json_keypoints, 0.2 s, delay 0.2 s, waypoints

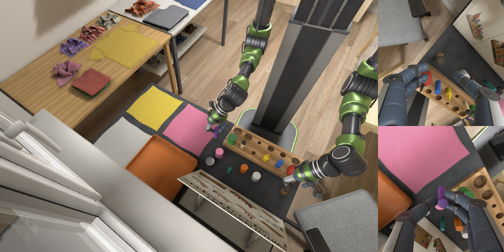R 460 -245 140, 0 -1 -100, -77 64 0, 9, tips 0 -13 145, 12 15 146, -12 13 147. L 560 140 163, 0 0 -100, 50 -87 1, 47, tips 0 33 146, 12 -32 146, -12 -32 147. Base. Camera 933 -79 1000, -43 -29 -85, -46 88 -7
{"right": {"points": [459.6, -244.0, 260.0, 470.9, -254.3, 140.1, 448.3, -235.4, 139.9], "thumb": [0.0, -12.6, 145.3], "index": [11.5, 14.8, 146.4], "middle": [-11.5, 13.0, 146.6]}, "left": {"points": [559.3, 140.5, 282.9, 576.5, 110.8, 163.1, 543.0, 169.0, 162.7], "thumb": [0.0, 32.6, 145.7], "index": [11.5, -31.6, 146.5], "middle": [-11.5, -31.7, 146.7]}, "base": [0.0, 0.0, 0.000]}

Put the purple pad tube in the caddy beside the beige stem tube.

{"right": {"points": [453.8, -176.0, 288.4, 461.2, -183.2, 168.5, 445.9, -170.3, 168.4], "thumb": [0.0, -5.4, 142.0], "index": [11.5, 9.6, 144.6], "middle": [-11.5, 6.1, 144.2]}, "left": {"points": [559.3, 140.1, 282.6, 576.5, 110.6, 162.8, 543.1, 168.5, 162.4], "thumb": [0.0, 32.4, 145.6], "index": [11.5, -32.2, 146.4], "middle": [-11.5, -32.2, 146.6]}, "base": [-0.3, 0.0, 0.000]}
